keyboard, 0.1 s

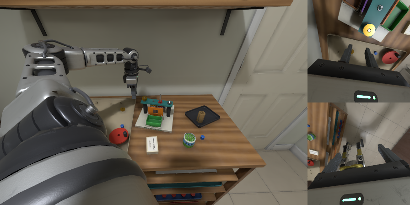R 365 133 -40, 0 100 0, 60 0 -80, 110. L -107 357 547, 0 100 0, 4 0 -100, 39. Base. Head 53 37. Camera 498, 0 60 80, 100 0 0

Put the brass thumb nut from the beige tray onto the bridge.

L> a12 f7 w3 q10
